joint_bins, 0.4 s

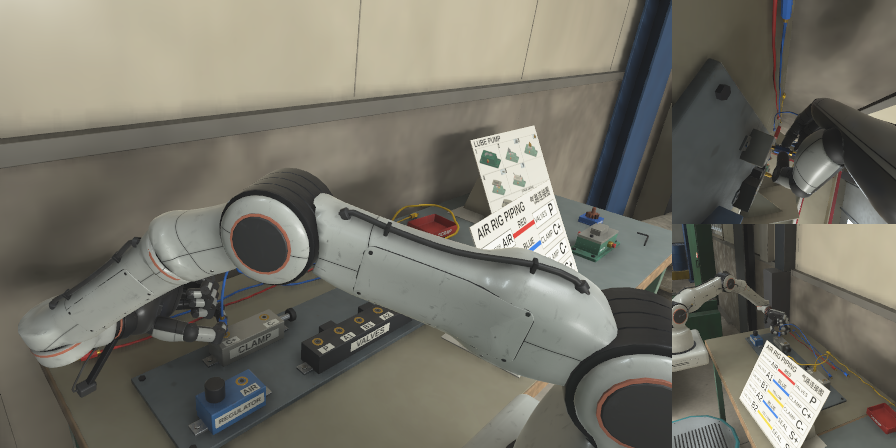R joints -29 71 58 -103 116 18, 662 70 77, -47 -81 -35, 87 -50 0, 0, tips 25 51 154, 26 81 156, 9 62 103, -14 57 92, -30 56 83. Torso joints 578. Base. Camera 3 441 627, 66 -63 -42, -67 -74 5

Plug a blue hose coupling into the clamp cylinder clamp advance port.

125 142 120 105 146 134 1 129 134 125 129 122 124 128 128 124 128 128 124 128 129 125 128 128 128 128
